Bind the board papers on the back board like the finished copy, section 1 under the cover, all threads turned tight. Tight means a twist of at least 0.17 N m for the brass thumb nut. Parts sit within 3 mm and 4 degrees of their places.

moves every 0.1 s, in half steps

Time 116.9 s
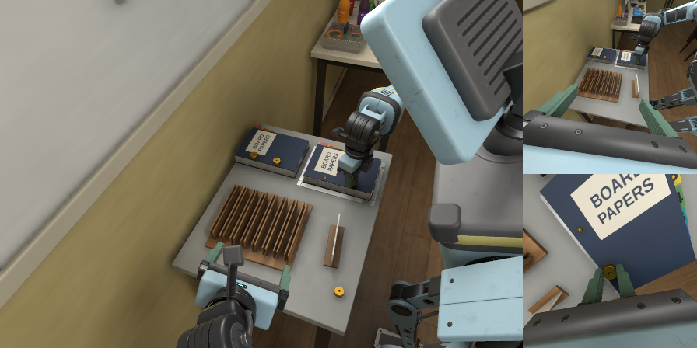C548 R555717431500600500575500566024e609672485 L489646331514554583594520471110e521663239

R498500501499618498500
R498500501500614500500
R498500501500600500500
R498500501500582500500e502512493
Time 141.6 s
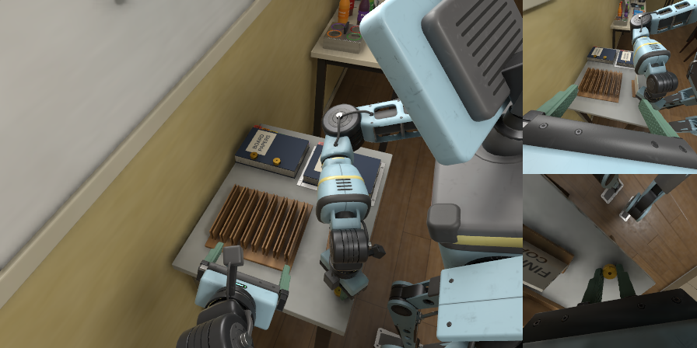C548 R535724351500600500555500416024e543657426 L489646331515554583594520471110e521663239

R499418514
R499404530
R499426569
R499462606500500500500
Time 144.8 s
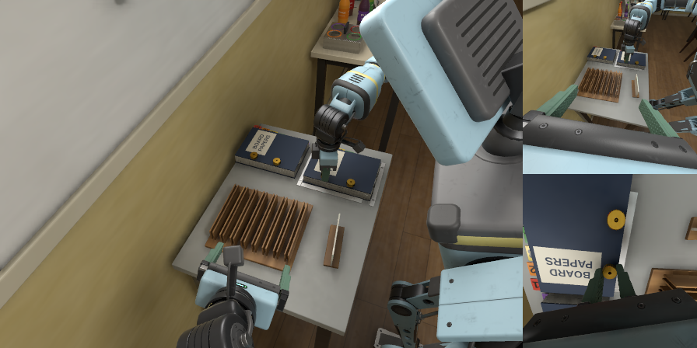C548 R536716439499600501482501402024e593646489 L489646331514554583594520471110e521663239

R500500500499616498500
R500500500499618498500e503506500
R500500500497618500500
R500500500497618500500
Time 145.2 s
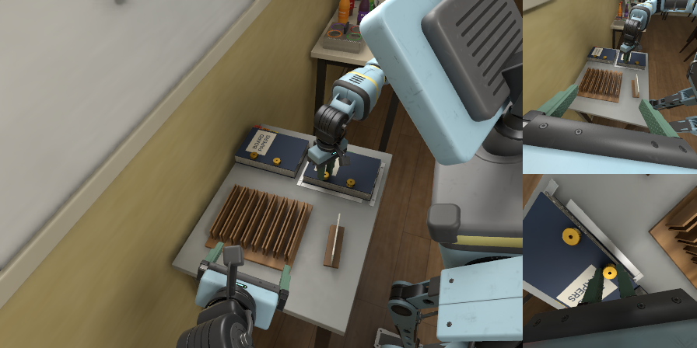C548 R536716439499600501413500450024e593648489 L489646331515554583594520471110e521663239

R500500500497616500500
R500500500499616498500
R500500500499618498500e502506499
R500500500499618498500
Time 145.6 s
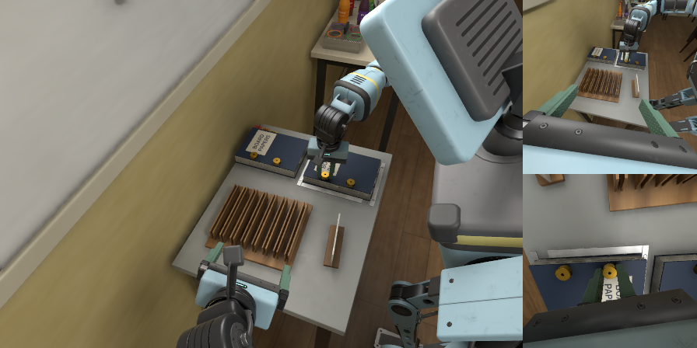C548 R536716439499600500406499533024e594651489 L489646331514554583594520471110e521663239

R500500500499618498500
R498500501499618498500
R498500501499618498500
R498500501499618498500e502506499
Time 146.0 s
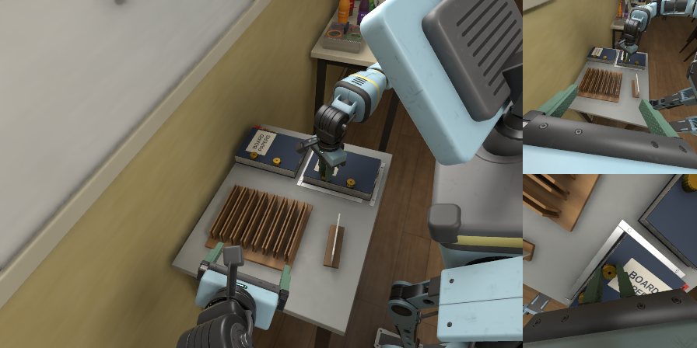C548 R536716439499600500464500593024e595653489 L489646331514554583594520471110e521663239

R498500501499618498500
R498500501499618498500
R498500501499618498500
R498500501499618498500e500508497
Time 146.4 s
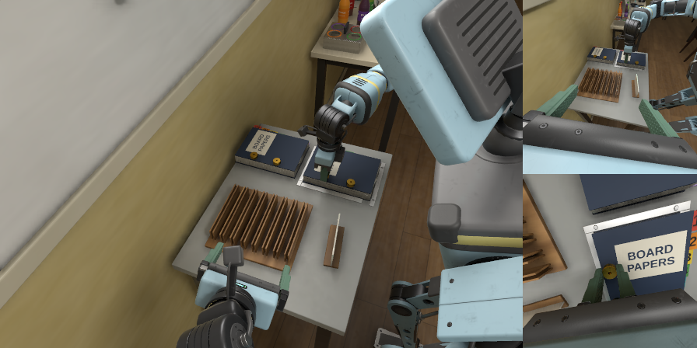C548 R536717439499600500548500588024e596656488 L489646331514554583594520471110e521663239

R498500501499618498500
R498500501499618498500
R498500501499618498500
R498500501499618498500
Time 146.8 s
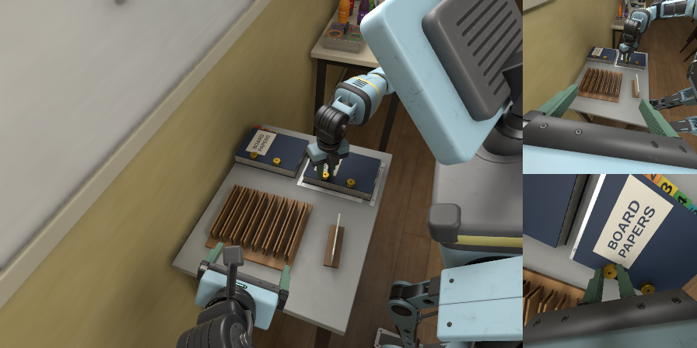C548 R536717439499600500598501520024e596658488 L489646331515554583594520471110e521663239

R498500501499616498500e500508497
R498500501499600498500
R498500501499580498500
R498500501502546499500
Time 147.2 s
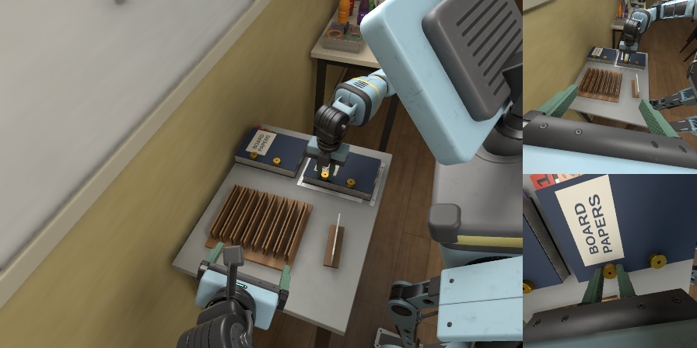C548 R536717439499600500589501455024e597660487 L489646331515554583594520471110e521663239

hold
R498500501500502500500
hold
R498500501500500500510
hold
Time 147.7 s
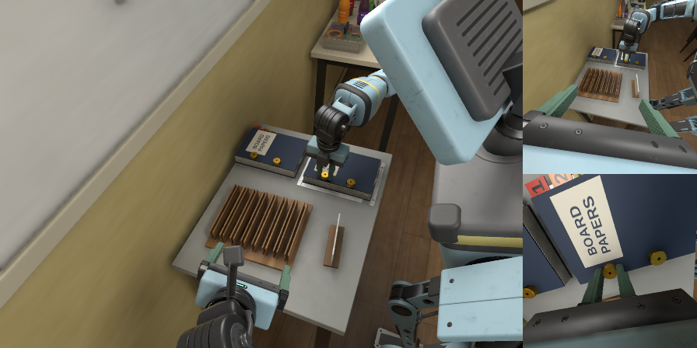C548 R536717439499600500588501452026e597661487 L489646331514554583594520471110e521663239

hold
hold
R502500499500494500500
R502500499500468500500
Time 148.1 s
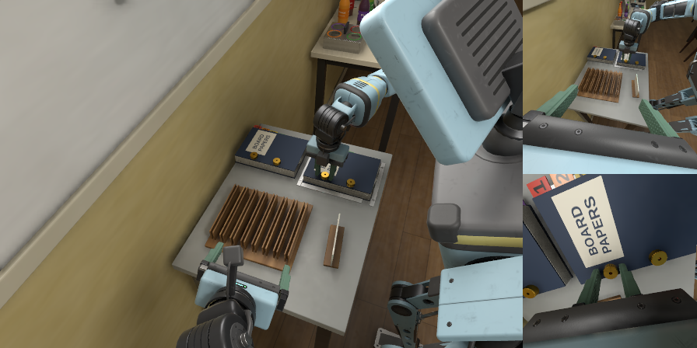C548 R536717439499600500588501453034e597661487 L489646331514554583594520471110e521663239

R500500500500438500500
R500500500501410502500
R500500500501394502500e497482505
R501500502501384502500
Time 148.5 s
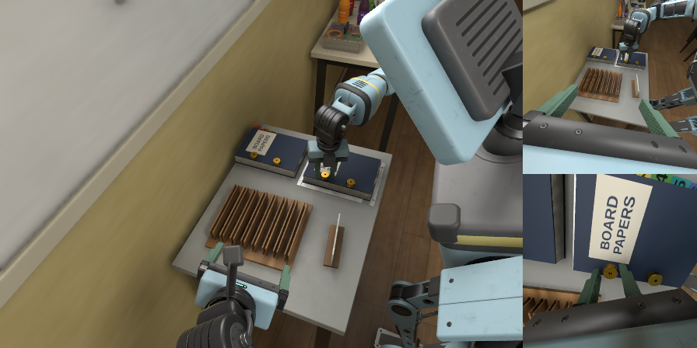C548 R536717439499600500599500512034e596659487 L489646331515554583594520471110e521663239

R501498502501384502500
R500500500501382502500
R500500500501384502500
R500500500500384500500e495484504
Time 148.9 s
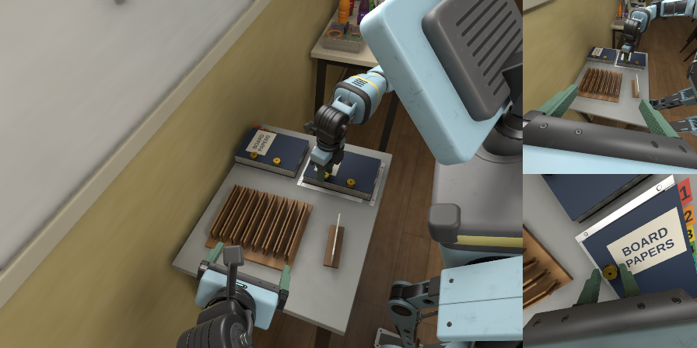C548 R536717439499600500555500583034e596656488 L489646331515554583594520471110e521663239

R500500500500384500500
R500500500501384502500
R500500500501384502500
R500500500501382502500e497484503
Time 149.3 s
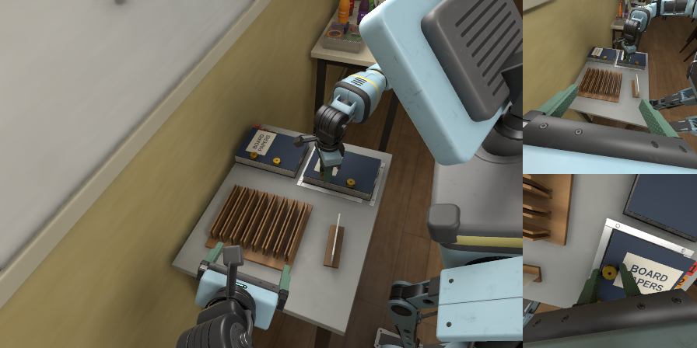C548 R536716439500600500473500596034e595654489 L489646331515554583594520471110e521663239

R500500500501382502500
R498498501501384502500
R500500500500384500500
R500500500500384500500
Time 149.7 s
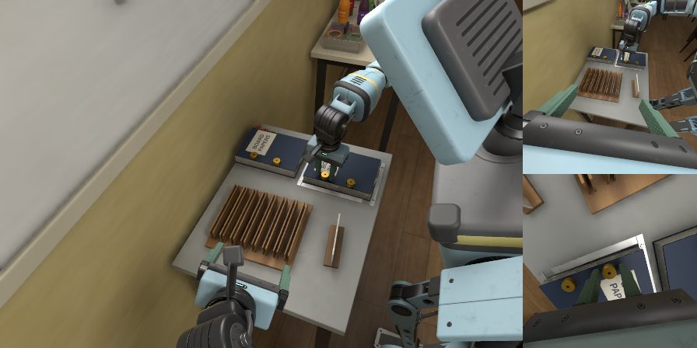C548 R536716439500600501410499543034e594651489 L489646331515554583594520471110e521663239

R500500500500382500500e497486503
R500500500501384502500
R500500500501384502500
R500500500500382500500
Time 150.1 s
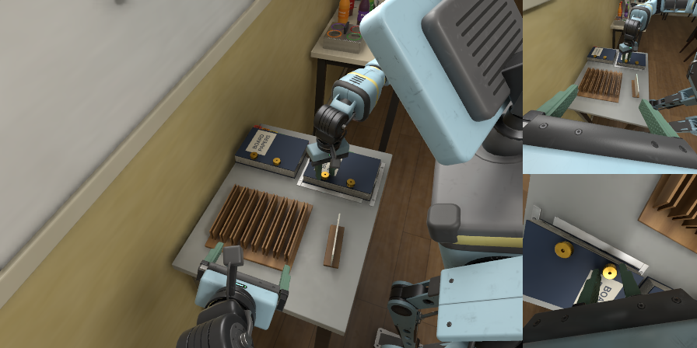C548 R536716439500600501409500459034e594649489 L489646331515554583594520471110e521663239

R500500500500382500500e496486501
R500500500500384503500
R500500500501384502500
R500500500501384502500
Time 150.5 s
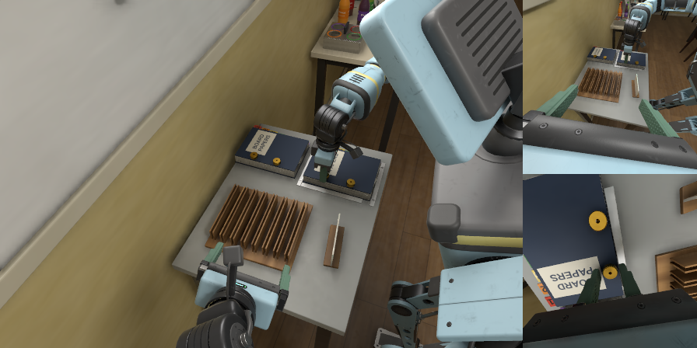C548 R536716440499600500472500404034e593647489 L489646331514554583594520471110e521663239

R499500498500386500500e494486500
R500500500500400500500
R500500500501422502478
R502502499500454500500
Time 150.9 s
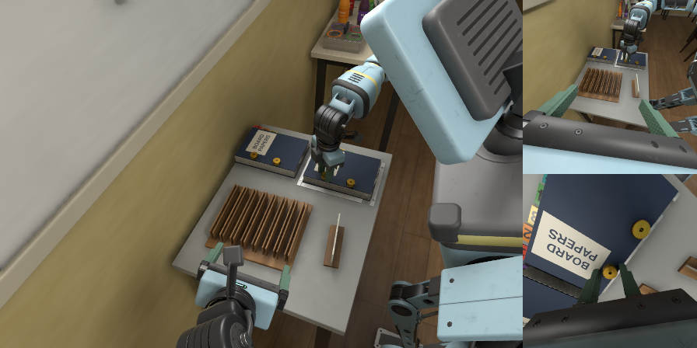C548 R536717439500600500543500410030e592645489 L489646331515554583594520471110e521663239

hold
R500498500500498500500
R500498500500506500500
R500498500500532500500
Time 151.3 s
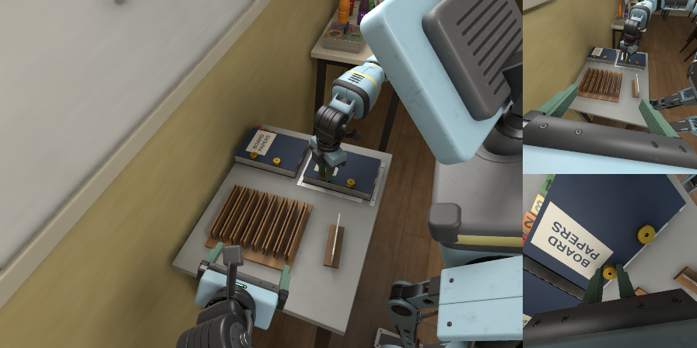C548 R536717439500600500548500413023e592645489 L489646331515554583594520471110e521663239

R500498500500562500500
R500498500500590500500
R500498500499608498500e500504500
R500498500499618498500
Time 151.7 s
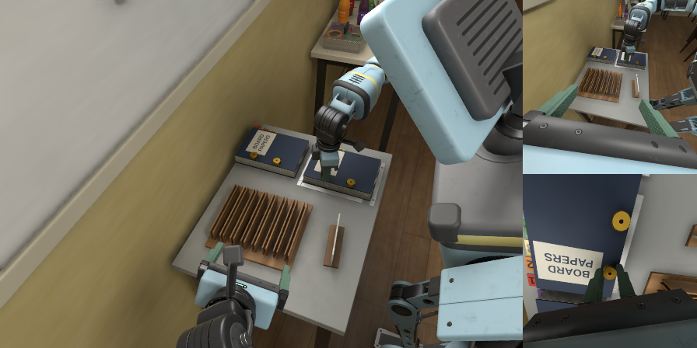C548 R536717439499600500490500400023e593646489 L489646331514554583594520471110e521663239

R500498500499620498500
R500498500499618498500
R500498500499618498500e503506500
R500498500499618498500
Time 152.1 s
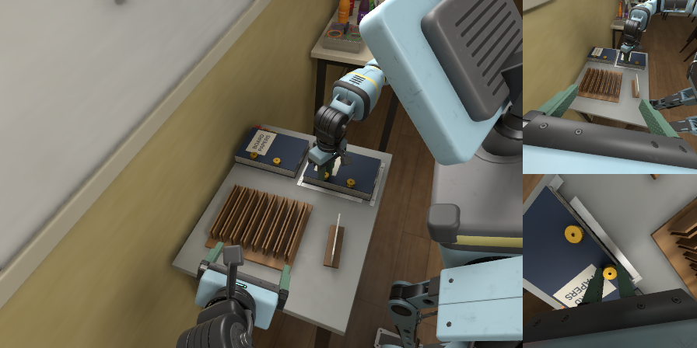C548 R536717439500600501417500444023e593648489 L489646331514554583594520471110e521663239

R500498500499618498500
R500498500499618498500
R500498500499620498500e506508500
R498498501499618498500
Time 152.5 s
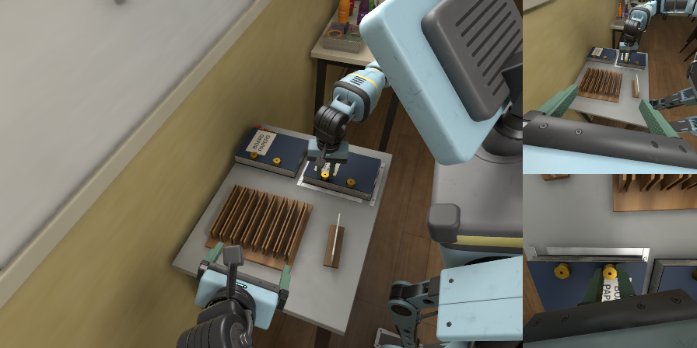C548 R536717439500600500401499517023e594651489 L489646331515554583594520471110e521663239

R498498501499618498500
R498498501499618498500
R498498501499618498500e502506499
R498498501499618498500
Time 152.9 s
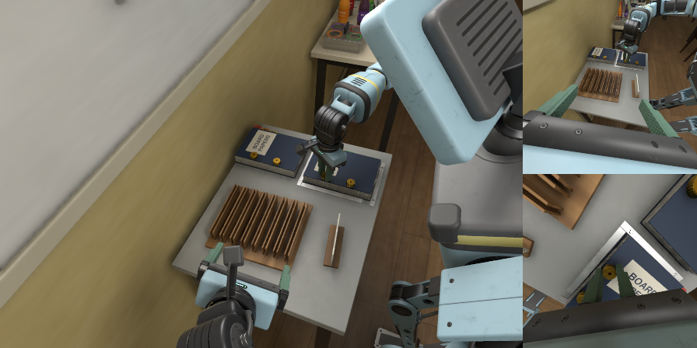C548 R536717439500600500459499591023e595653488 L489646331514554583594520471110e521663239

R498498501499618498500
R498498501499618498500
R498498501499618498500e503508500
R498498501499620498500
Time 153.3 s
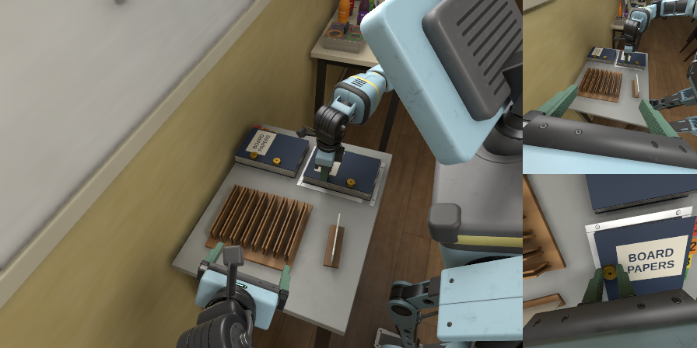C548 R536717439500600501543500590023e595656488 L489646331514554583594520471110e521663239

R498498501500618500500
R498498501500618500500
R498498501500620500500e504508499
R498498501499618498500
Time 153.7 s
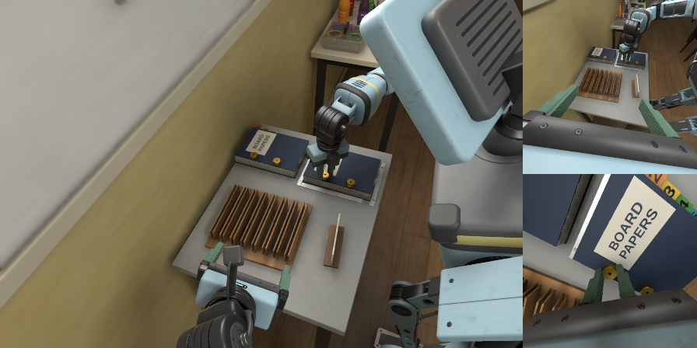C548 R536717439500600501597500525023e596658487 L489646331515554583594520471110e521663239

R498498501499616498500
R498498501499602498500
R498498501500580500500
R498498501500548500500
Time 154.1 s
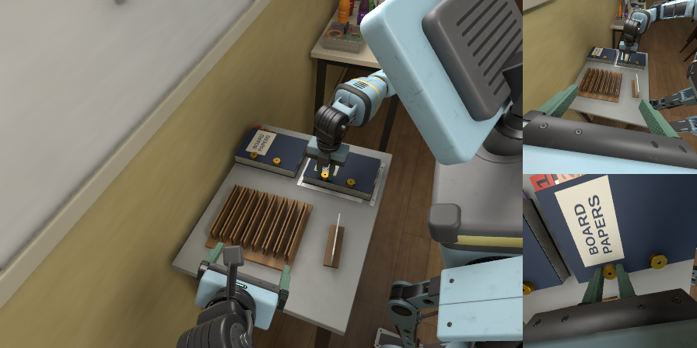C548 R536717439500600500588501453023e597661487 L489646331515554583594520471110e521663239

hold
hold
hold
R498498501500500500510
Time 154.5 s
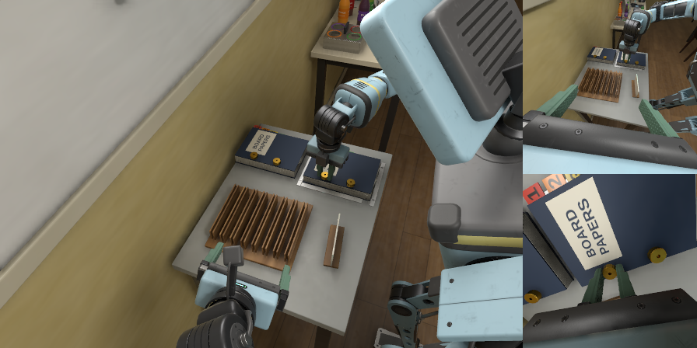C548 R536717439500600500584501446023e597662487 L489646331514554583594520471110e521663239

hold
hold
hold
R500500500500482500500e497490503
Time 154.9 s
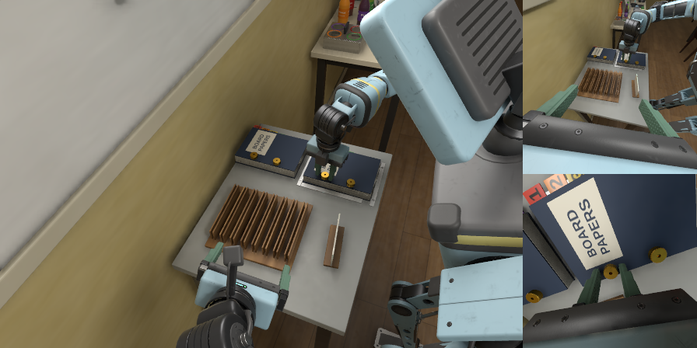C548 R536717439500600500585501447033e597662487 L489646331515554583594520471110e521663239

R500500500500452500500
R500500500500422500500
R502500499501398502500
R502500499501386502500
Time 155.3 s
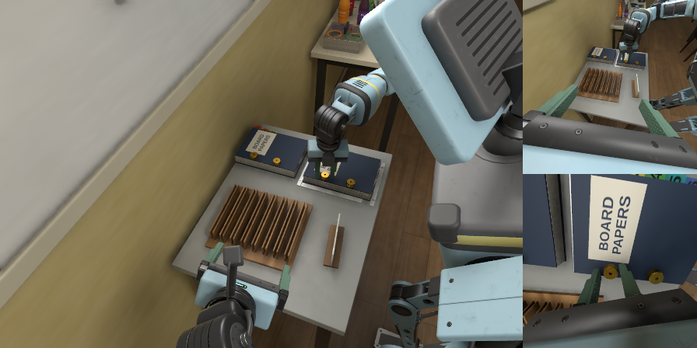C548 R536717439499600500600501507033e597659487 L489646331515554583594520471110e521663239

R500500500501382502500e495484504
R498500501501382502500
R500500500501382502500
R502500499500382500500
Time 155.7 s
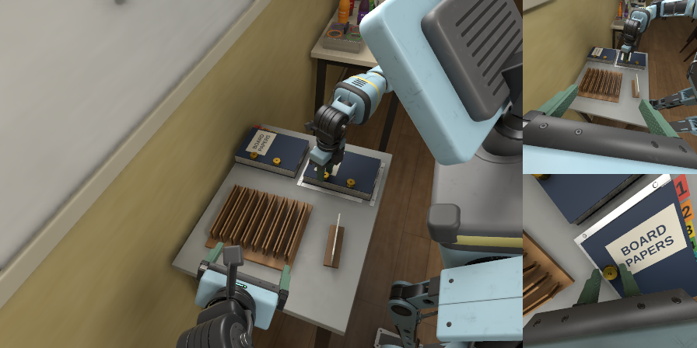C548 R536717439499600500560500580033e596657488 L489646331515554583594520471110e521663239

R500500500500382500500e497484503
R500500500501380502500
R500500500501380502500
R500502500501382502500
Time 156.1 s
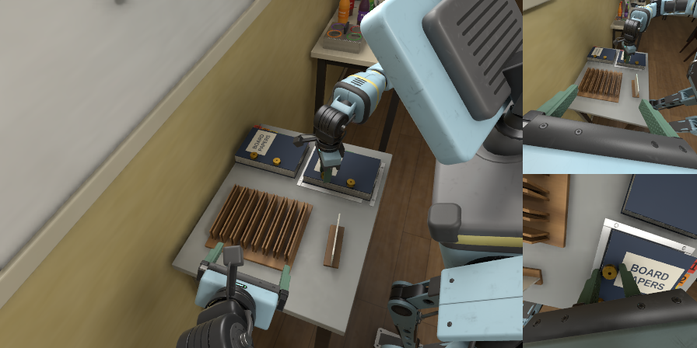C548 R536717439500600500477500597033e595654488 L489646331515554583594520471110e521663239

R498500501501382502500e495484504
R500500500501380502500
R500498500500382500500
R500498500500384500500
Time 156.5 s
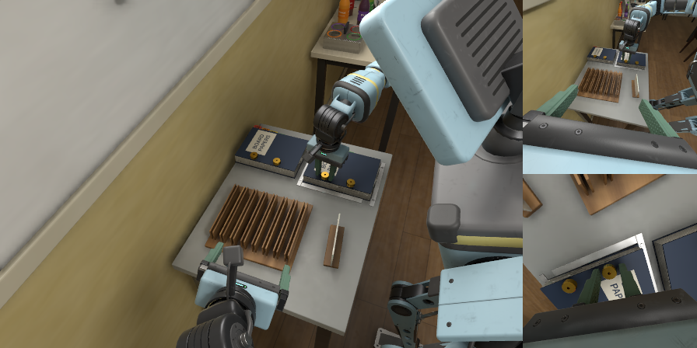C548 R536717439500600500411500545033e594651489 L489646331515554583594520471110e521663239

R500500500500382500500
R502500499501382502500e496486501
R500500500501382502500
R500500500501380502500
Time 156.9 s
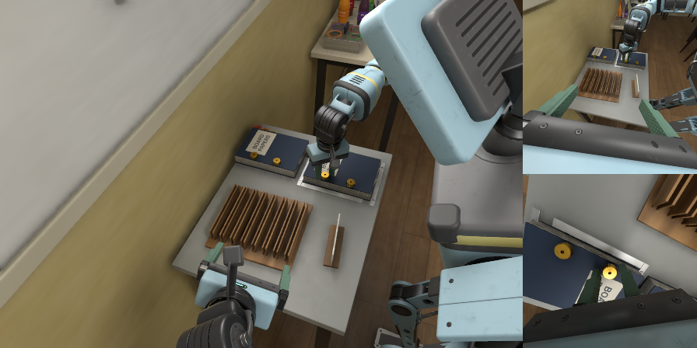C548 R536717439500600501408500461033e594649489 L489646331515554583594520471110e521663239

R500500500500382500500
R500500500500382500500e496486501
R500500500500382500500
R500500500501380502500
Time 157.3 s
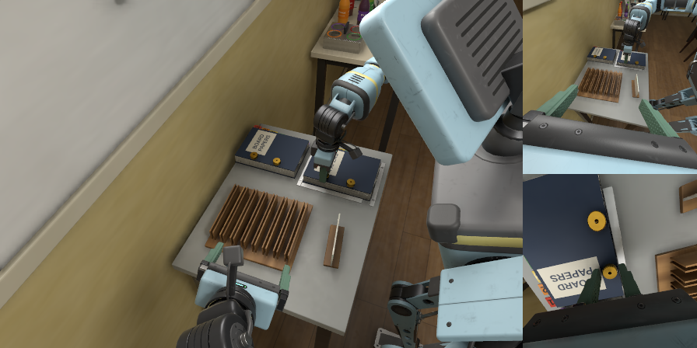C548 R536717439500600500471500404033e593647489 L489646331515554583594520471110e521663239

R500500500501382502500
R500500500500392500500e497488500
R500500500500406500500
R500500500501436502479
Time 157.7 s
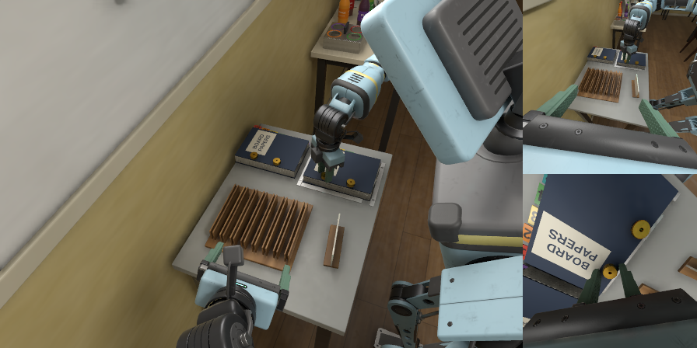C548 R536717439500600500543500410033e592645489 L489646331514554583594520471110e521662239

R500502500500470500500
hold
R500500500500500500500
R500500500500518500500
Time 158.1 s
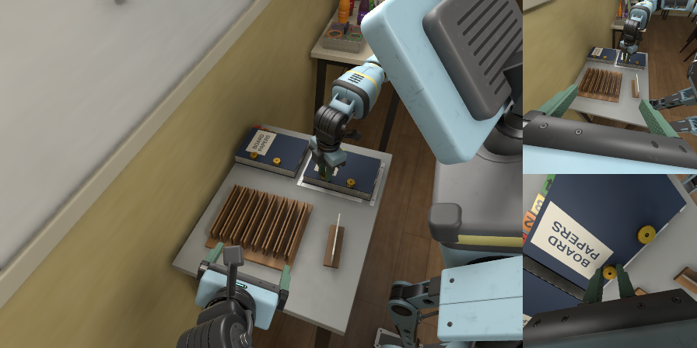C548 R536717439500600500549500413023e592645489 L489646331515554583594520471110e521663239

R500500500500548500500
R500500500500578500500
R500500500499602498500e501504502
R500500500499614498500
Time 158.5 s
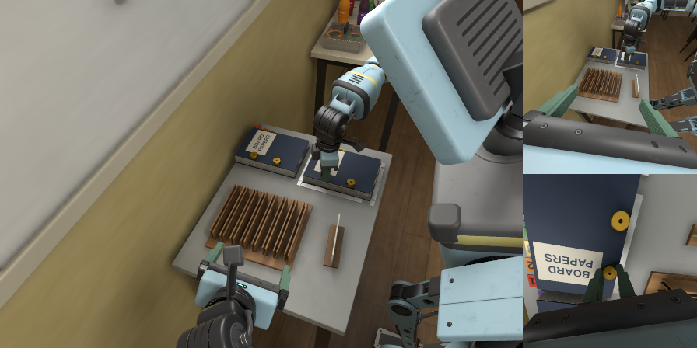C548 R536717439500600501489501401023e593646489 L489646331515554583594520471110e521663239

R500500500499616498500
R500500500499618498500
R500500500499620498500
R500500500497618500500e504506499
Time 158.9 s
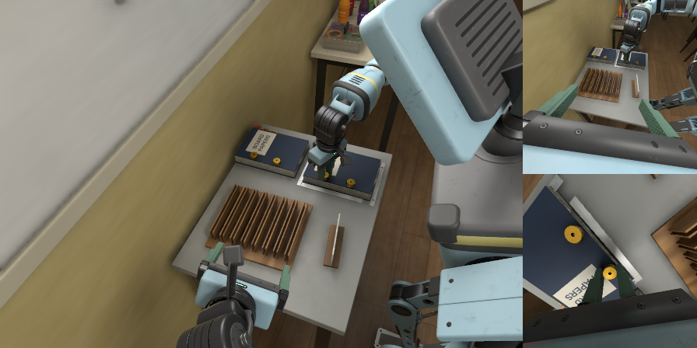C548 R536717439500600501417500444023e593649489 L489646331514554583594520471110e521663239

R500500500497618500500
R500500500499618498500
R500500500499616498500
R500500500499618498500e503506500
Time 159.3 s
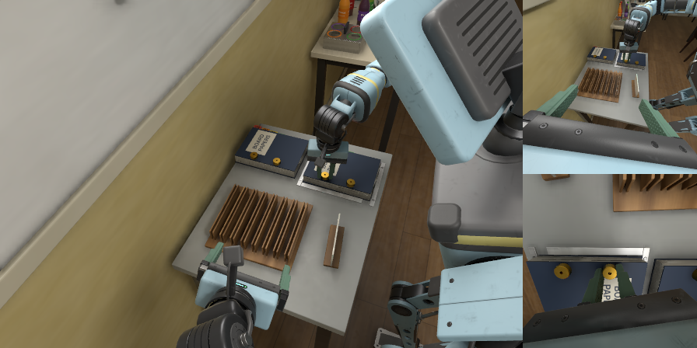C548 R536717439499600500404499527023e594651489 L489646331514554583594520471110e521663239

R500500500499618498500
R500500500499618498500
R498500501499618498500
R498500501499618498500
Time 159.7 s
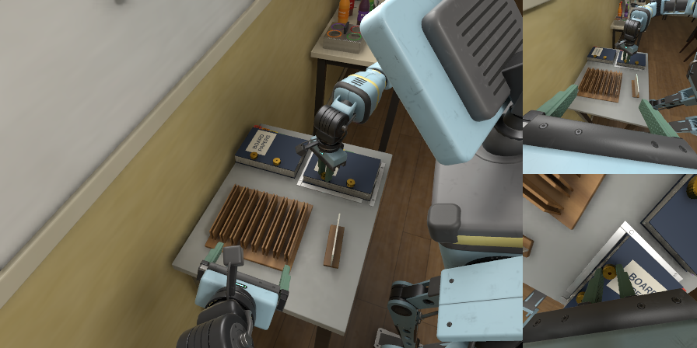C548 R536717439499600501449499586023e595653489 L489646331515554583594520471110e521663239

R498500501499620498500e502508499
R498500501499618498500
R498500501499620498500
R498500501497618500500
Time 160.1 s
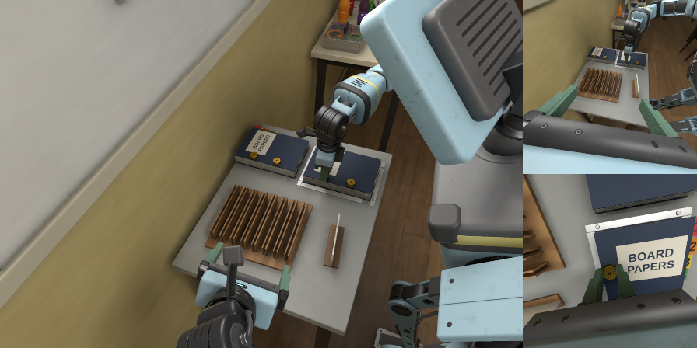C548 R536717439500600501543499590023e595656488 L489646331514554583594520471110e521663239

R498500501497620500500e504508499
R498500501497620500500
R498498501497618500500
R498498501499618498500
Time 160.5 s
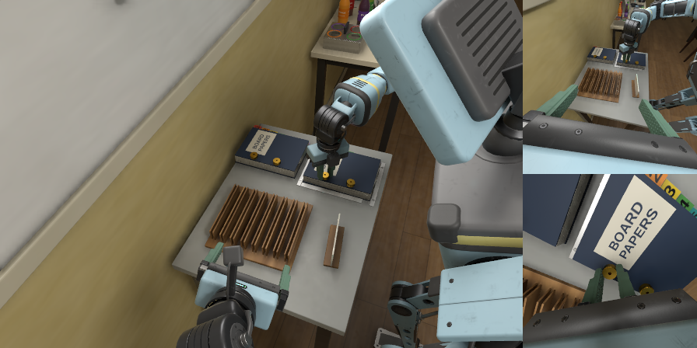C548 R536717439500600500597500525023e596658488 L489646331515554583594520471110e521663239

R498498501499618498500e503510497
R498498501500610500500
R498498501500594500500
R498498501499564498500
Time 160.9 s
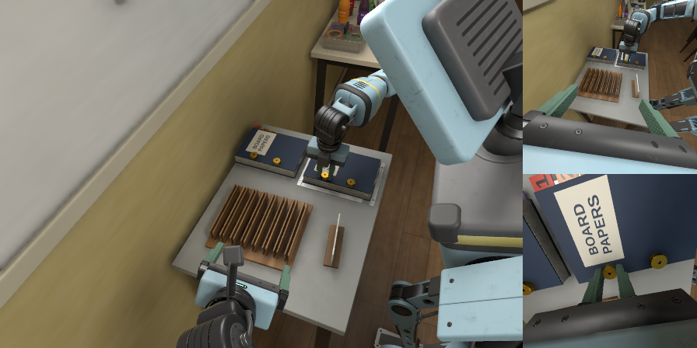C548 R536717439499600500588501453023e597661487 L489646331514554583594520471110e521663239

R498498501499530498500
hold
hold
R498498501500498500510
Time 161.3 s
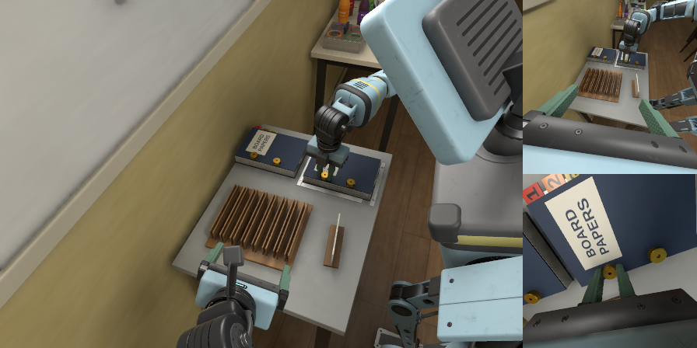C548 R536717439499600500584501446024e597661487 L489646331514554583594520471110e521663239

hold
R500500500
hold
R500500500500494500500
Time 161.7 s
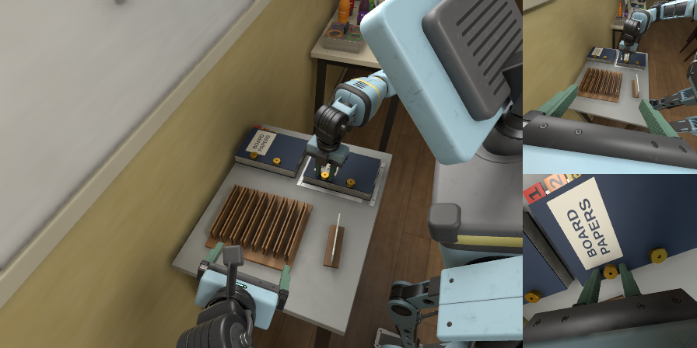C548 R536717439499600500585501447033e597661487 L489646331515554583594520471110e521663239

R500500500500470500500
R500500500500440500500e495488504
R500500500501410502500
R500500500501394502500
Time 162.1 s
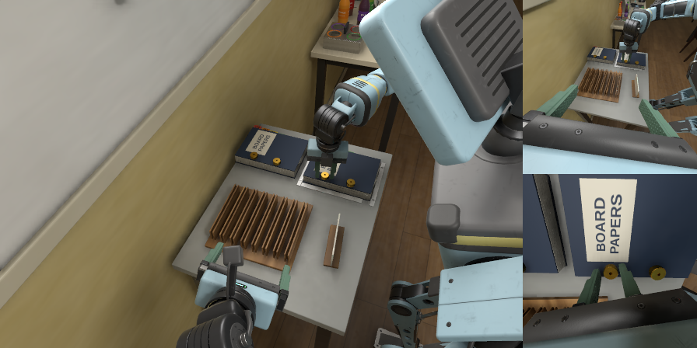C548 R536717439499600500600501495033e597659487 L489646331515554583594520471110e521663239

R502500499501386502500
R500500500501384502500e498484504
R500500500501382502500
R500500500501384502500
